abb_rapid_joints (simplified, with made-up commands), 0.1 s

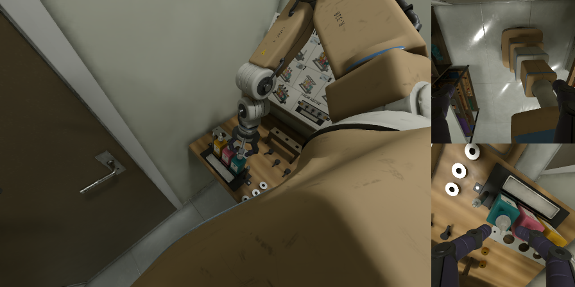R joints -62 141 22 134 -38 -14 135, 254 -333 1024, 1 -1 -100, 87 49 1, 30, tips 0 -24 146, 0 23 147. L joints 143 20 -122 96 -84 57 -119, 332 230 1329, -18 0 -98, 0 -100 0, 126, tips 0 75 146, 0 -74 147. Torso joints 689. Base. Head -40 55. Camera 71 -47 1547, 44 -37 -82, -64 -77 0
T_ROB_R: MoveAbsJ [-62.5,141.1,22.1,133.6,-38.5,-14.3,135.4], v10, fine, tool0;
T_ROB_R: g_MoveTo 30.3;
T_ROB_R: Set_thumb [0.0,-23.6,145.9];
T_ROB_R: Set_index [0.0,23.3,146.7];
T_ROB_L: MoveAbsJ [143.1,20.3,-121.7,95.7,-84.1,56.9,-118.9], v10, fine, tool0;
T_ROB_L: g_MoveTo 126.1;
T_ROB_L: Set_thumb [0.0,74.6,146.0];
T_ROB_L: Set_index [0.0,-74.0,146.6];
Set_torso [688.8];
Set_base [0.0,0.0,0.0];
Set_head [-40.0,54.9];

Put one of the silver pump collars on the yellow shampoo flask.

T_ROB_R: MoveAbsJ [-58.5,138.6,25.1,135.9,-43.6,-11.0,136.9], v200, fine, tool0;
T_ROB_R: g_MoveTo 30.8;
T_ROB_R: Set_thumb [0.0,-24.5,146.0];
T_ROB_R: Set_index [0.0,23.4,146.7];
T_ROB_L: MoveAbsJ [143.2,20.2,-121.8,95.6,-84.1,56.9,-119.1], v10, fine, tool0;
